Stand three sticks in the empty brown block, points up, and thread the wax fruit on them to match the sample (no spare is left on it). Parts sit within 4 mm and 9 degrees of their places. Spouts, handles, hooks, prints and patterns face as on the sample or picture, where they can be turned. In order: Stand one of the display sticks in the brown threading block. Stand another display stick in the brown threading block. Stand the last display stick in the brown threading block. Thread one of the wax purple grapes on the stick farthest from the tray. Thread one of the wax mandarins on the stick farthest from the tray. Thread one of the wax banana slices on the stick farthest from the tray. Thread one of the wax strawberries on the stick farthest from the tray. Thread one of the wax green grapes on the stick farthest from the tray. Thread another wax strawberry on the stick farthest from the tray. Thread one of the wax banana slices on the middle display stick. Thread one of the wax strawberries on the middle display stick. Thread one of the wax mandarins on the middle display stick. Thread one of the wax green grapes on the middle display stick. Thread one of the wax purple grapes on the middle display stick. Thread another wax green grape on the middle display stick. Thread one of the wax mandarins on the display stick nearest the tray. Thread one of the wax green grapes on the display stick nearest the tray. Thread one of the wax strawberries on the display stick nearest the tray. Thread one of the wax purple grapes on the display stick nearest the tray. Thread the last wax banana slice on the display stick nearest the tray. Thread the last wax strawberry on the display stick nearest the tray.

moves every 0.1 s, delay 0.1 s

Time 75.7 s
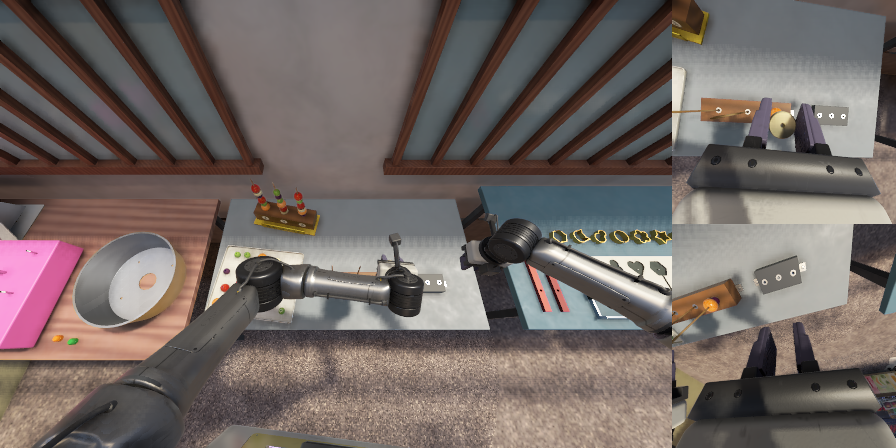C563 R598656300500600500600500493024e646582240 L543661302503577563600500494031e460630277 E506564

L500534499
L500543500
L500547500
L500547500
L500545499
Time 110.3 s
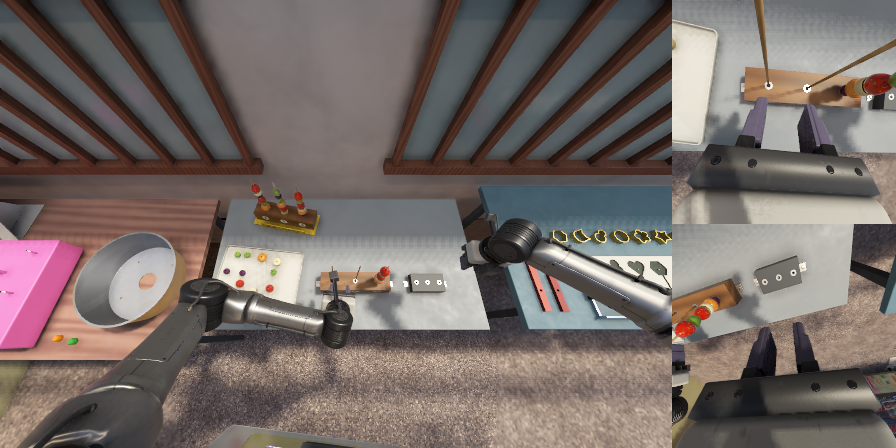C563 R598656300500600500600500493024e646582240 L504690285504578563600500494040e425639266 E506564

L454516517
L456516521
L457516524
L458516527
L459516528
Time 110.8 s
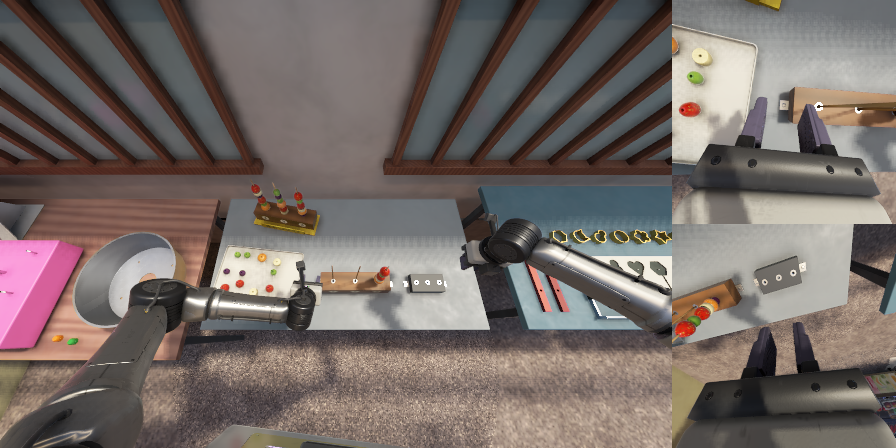C563 R598656300500600500600500493024e646582240 L479699295504578563600500494040e403632263 E506564

L460515529
L461515529
L460515529
L460515529
L460515529
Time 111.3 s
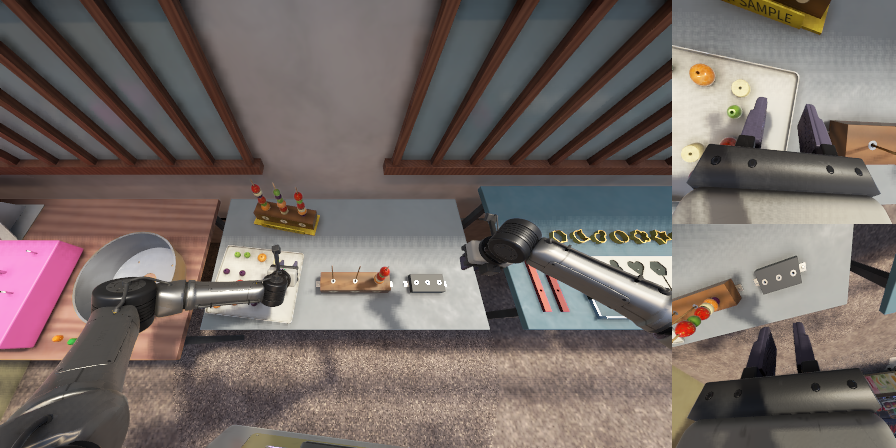C563 R598656300500600500600500493024e646582240 L456707311504578563600500494040e392624262 E506564

L465514525e494492503
L472514520
L482513513
L491511506
L497508502
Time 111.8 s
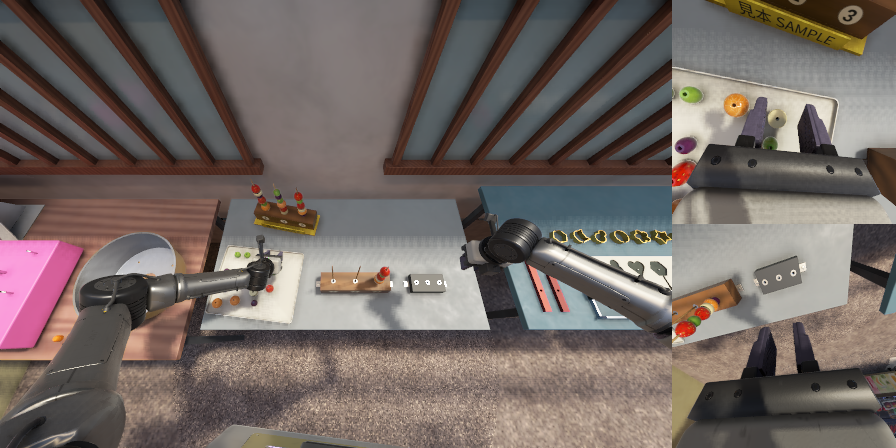C563 R598656300500600500600500493024e646582240 L441715321504578563600500494040e389621262 E506564

L500505501
L500503500
hold
hold
hold
L500507499
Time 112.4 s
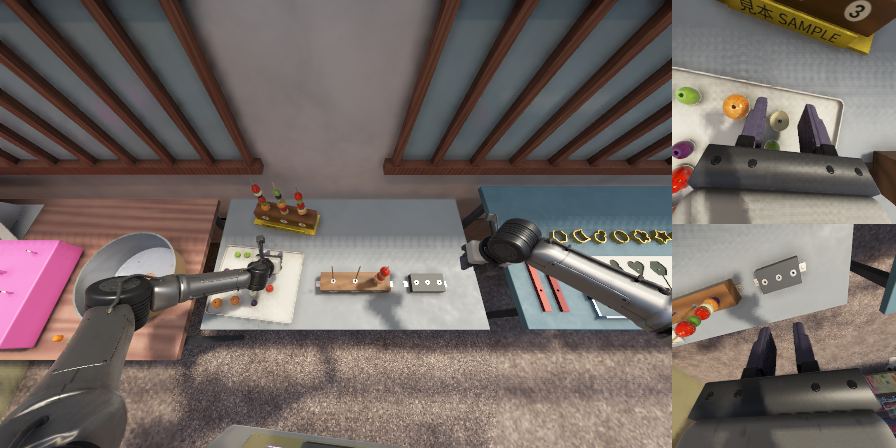C563 R598656300500600500600500493024e646582240 L440717322504578563600500494040e390623262 E506564

L500514499
L500520499
L500521500
L500518499
L501512499
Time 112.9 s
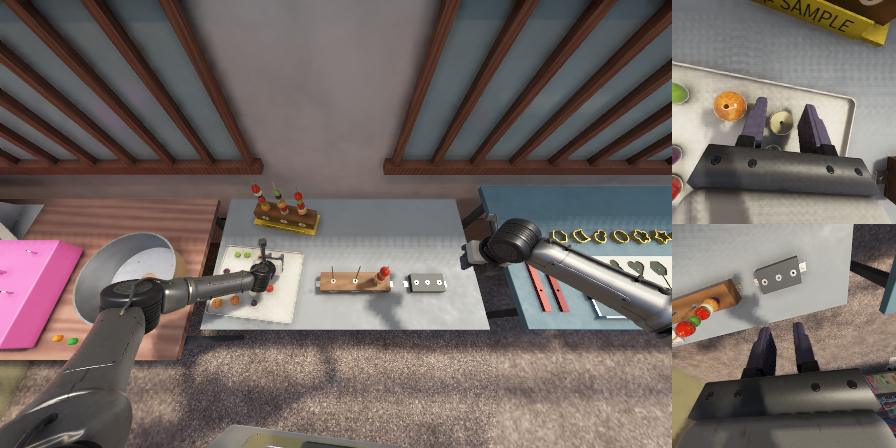C563 R598656300500600500600500493024e646582240 L440725321504578563600500494040e394627261 E506564

L500506500
hold
hold
L500500500500500500487
hold
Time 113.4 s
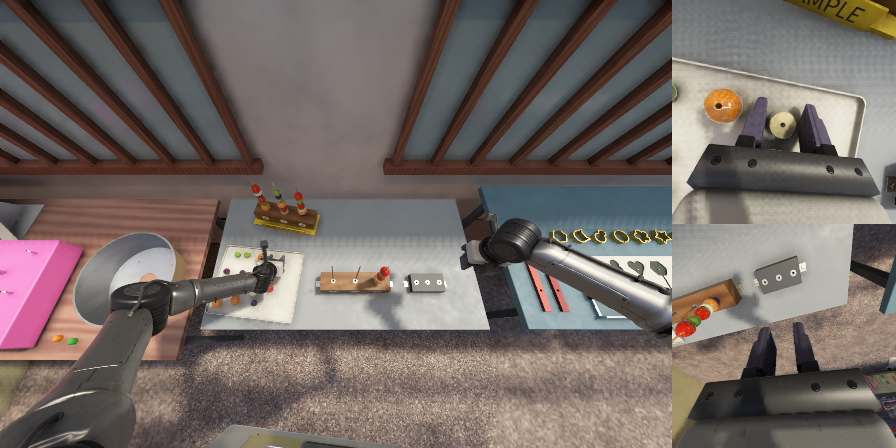C563 R598656300500600500600500493024e646582240 L440728321504578563600500494040e397629261 E506564

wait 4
L500500500500500500495
hold
hold
L500491500
L500481499
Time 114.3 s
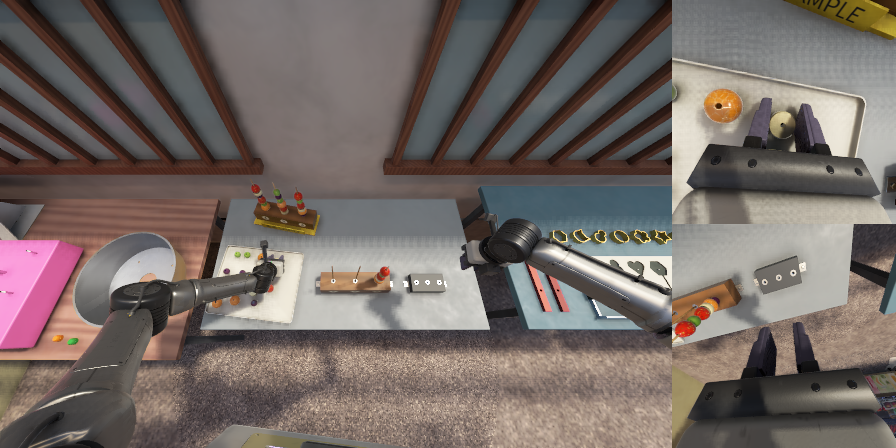C563 R598656300500600500600500493024e646582240 L440728321504578563600500494031e397629261 E506564

L502470498
L508463495
L519464487
L528468480
L534472475
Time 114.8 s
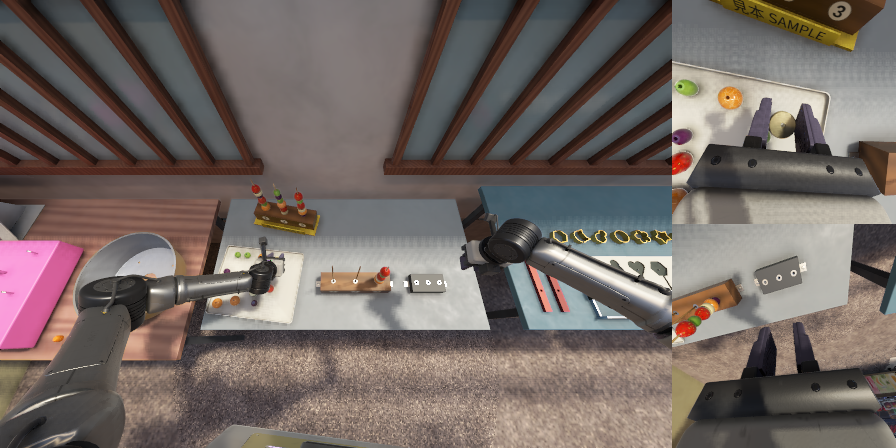C563 R598656300500600500600500493024e646582240 L446710317504578563600500494031e389622262 E506564

L536474474
L537475474
L537475474e512505507
L536475475
L536474475
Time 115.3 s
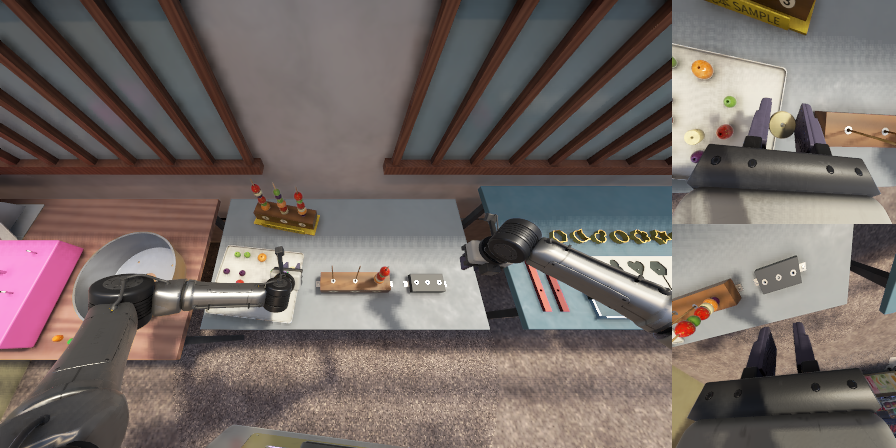C563 R598656300500600500600500493024e646582240 L466696303504578563600500494031e391623263 E506564

L536475474
L536475474
L536474476
L537474477
L538473480
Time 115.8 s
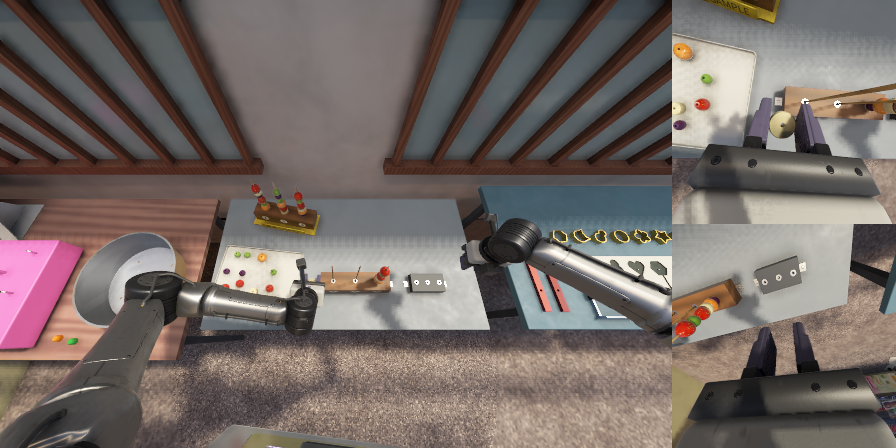C563 R598656300500600500600500493024e646582240 L486682290504578563600500494031e403629267 E506564

L539472484
L540471491
L541471497
L541471505
L538473511
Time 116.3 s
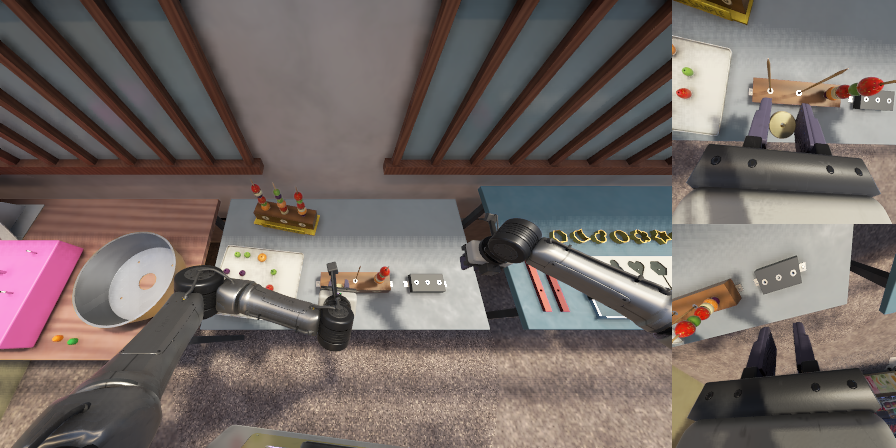C563 R598656300500600500600500493024e646582240 L508666285503578563600500494031e424634272 E506564

L531477512
L523483509
L514493505
L508500503
L503503502
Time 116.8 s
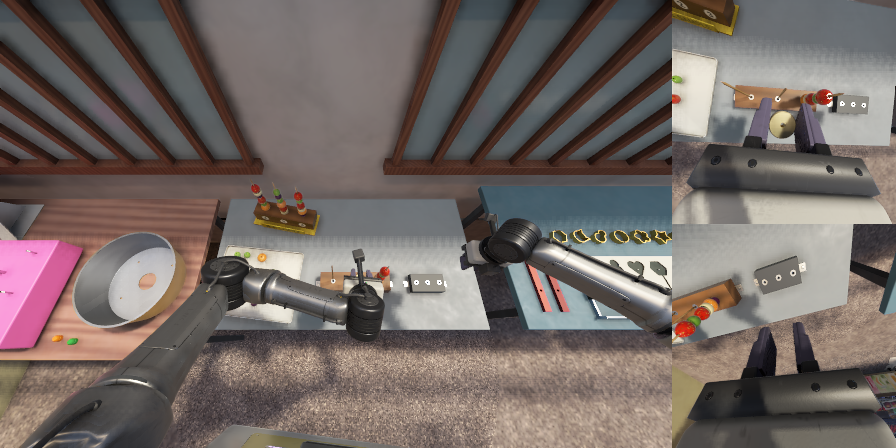C563 R598656300500600500600500493024e646582240 L521657290503578563600500494031e439632277 E506564

L500503501
hold
hold
hold
L501500508
L501500517
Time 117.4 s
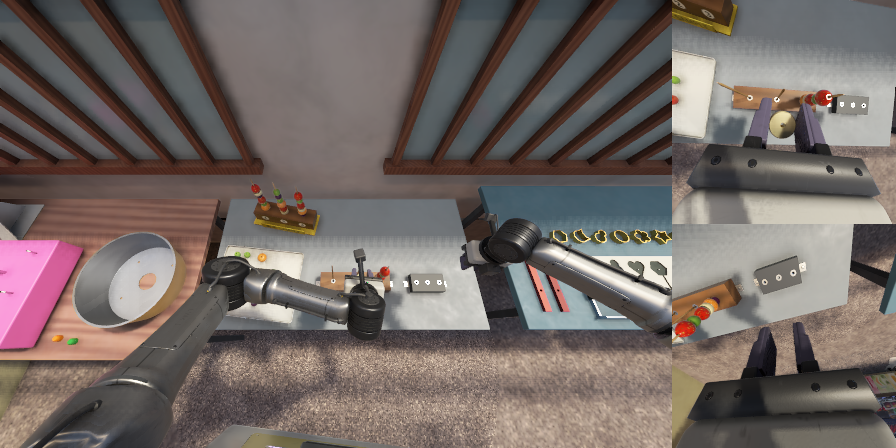C563 R598656300500600500600500493024e646582240 L521658291504578563600500494031e440632277 E506564

L501500524
L501501525
L501503517
L500504509
L500506503
